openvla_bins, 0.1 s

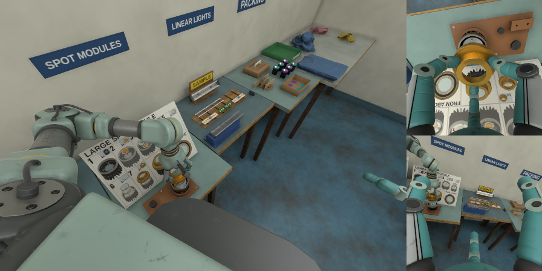R 352 54 309, -63 -54 56, 77 -32 56, 142, tips 0 -82 147, 71 41 147, -71 41 147. L -108 140 663, -1 63 77, -39 71 -59, 52, tips 0 34 146, 30 -17 146, -29 -17 146. Base. Head 25 50. Camera 757, 0 -64 -77

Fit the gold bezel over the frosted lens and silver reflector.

128 128 128 128 128 128 255 128 128 128 128 128 128 128 128 128 128 128 128 128 128 128 66 128 128 128 128 128 128 128 128 128 128 128 128 128 128
